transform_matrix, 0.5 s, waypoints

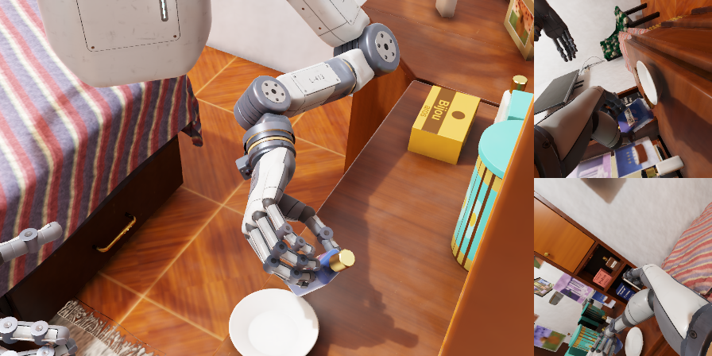R 552 -111 242, -3 100 2, 100 3 -2, 96, tips 15 -12 123, 21 106 124, 4 106 125, -13 107 122, -28 104 102. L 484 159 100, 78 52 -34, -57 82 -4, 41, tips 15 -17 124, 21 -73 126, 4 -73 126, -13 -67 122, -28 -68 109. Camera 927 -12 711, -69 17 -71, 24 97 0
right matrix: 0.020 0.999 -0.028 0.552 -0.016 0.028 0.999 -0.111 1.000 -0.020 0.017 0.242; gripper: 0.096; thumb: 0.015 -0.012 0.123; index: 0.021 0.106 0.124; middle: 0.004 0.106 0.125; ring: -0.013 0.107 0.122; little: -0.028 0.104 0.102
left matrix: -0.258 -0.566 0.783 0.484 -0.221 0.824 0.522 0.159 -0.940 -0.038 -0.338 0.100; gripper: 0.041; thumb: 0.015 -0.017 0.124; index: 0.021 -0.073 0.126; middle: 0.004 -0.073 0.126; ring: -0.013 -0.067 0.122; little: -0.028 -0.068 0.109

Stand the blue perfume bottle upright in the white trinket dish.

right matrix: 0.020 0.999 -0.028 0.552 -0.017 0.028 0.999 -0.111 1.000 -0.020 0.017 0.242
left matrix: 0.035 -0.524 0.851 0.500 0.017 0.852 0.524 0.116 -0.999 -0.004 0.039 0.099; gripper: 0.026; thumb: 0.015 -0.036 0.120; index: 0.020 -0.062 0.123; middle: 0.004 -0.064 0.123; ring: -0.012 -0.066 0.122; little: -0.027 -0.068 0.109
